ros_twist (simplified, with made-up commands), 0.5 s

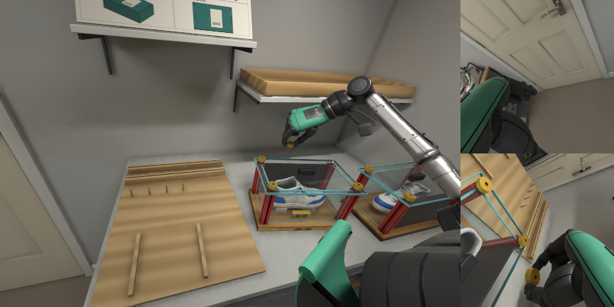R 382 -573 228, 36 -24 -90, 56 83 0, 9, tips 15 31 124, 15 64 125, 7 45 63, -10 43 56, -22 41 51. L 443 427 421, 0 1 -100, -100 0 0, 96, tips 15 12 123, 21 -106 124, 4 -106 125, -13 -107 122, -28 -104 102. Base. Head -42 26. Camera 127 -61 496, 61 -60 -52, -66 -75 9

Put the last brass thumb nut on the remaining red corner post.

right_twist: {linear: {x: -0.140, y: -0.185, z: -0.036}, angular: {x: 0.00, y: 0.00, z: -0.04}}
right_gripper: {position: 0.000}
right_thumb: {thumb_x: 0.000, thumb_y: 0.000, thumb_z: 0.000}
right_index: {index_x: 0.000, index_y: 0.000, index_z: 0.000}
right_middle: {middle_x: 0.000, middle_y: 0.000, middle_z: 0.000}
right_ring: {ring_x: 0.000, ring_y: 0.000, ring_z: 0.000}
right_little: {little_x: 0.000, little_y: 0.000, little_z: 0.000}
left_twist: {linear: {x: 0.000, y: 0.000, z: 0.000}, angular: {x: 0.00, y: 0.00, z: 0.00}}
left_gripper: {position: 0.096}
left_thumb: {thumb_x: 0.000, thumb_y: 0.000, thumb_z: 0.000}
left_index: {index_x: 0.000, index_y: 0.000, index_z: 0.000}
left_middle: {middle_x: 0.000, middle_y: 0.000, middle_z: 0.000}
left_ring: {ring_x: 0.000, ring_y: 0.000, ring_z: 0.000}
left_little: {little_x: 0.000, little_y: 0.000, little_z: 0.000}
cmd_vel: {linear: {x: 0.000, y: 0.000}, angular: {z: 0.000}}
head: {pan: 0.00, tilt: 0.00}
